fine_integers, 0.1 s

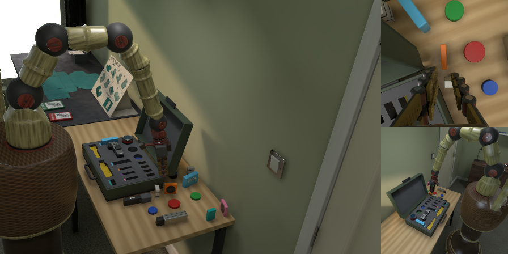R 580 -125 120, 15 -6 -99, -44 -90 -1, 25. Base. Camera -273 -1370 1209, 54 69 -48, 82 -57 10
58009,-12499,11991,30228,-6986,2474,2497,0,0,0

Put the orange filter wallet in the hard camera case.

60318,-13723,10690,30212,-6690,2574,2502,-3,12,-1
